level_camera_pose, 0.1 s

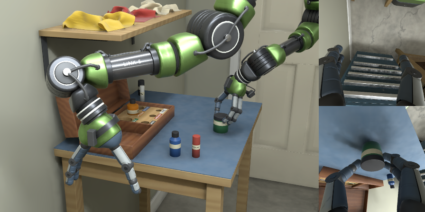R 219 505 1322, -40 90 -20, 45 0 -89, 46, tips 0 -32 145, 12 32 147, -12 32 147. L -121 434 752, 0 100 0, 95 0 -31, 126, tips 0 75 145, 12 -74 147, -12 -74 147. Base. Camera 559, 0 33 94, 100 0 0
R555626580460590480545500411046t500500500i500500500m500500500 L470609438500600500595500469126t500500500i500500500m500500500 B500500500

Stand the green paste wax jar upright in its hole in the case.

R550619581460590480545500411031t500514497i500488498m500488497 L470608438500600500595500469126
